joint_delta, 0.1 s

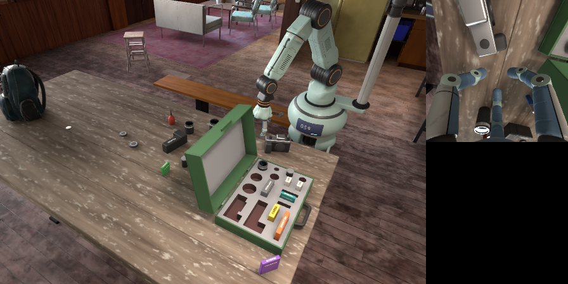R joints 27 21 121 8 30 -15, 353 -187 120, 1 0 -100, 95 -31 1, 42, tips 0 -29 147, 25 14 147, -25 14 146. Torso joints 275. Base. Camera 1474 195 921, -69 -40 -60, -51 86 1

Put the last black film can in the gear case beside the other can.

R518515499505493487501t500500500i500500500m500500500 B500500500
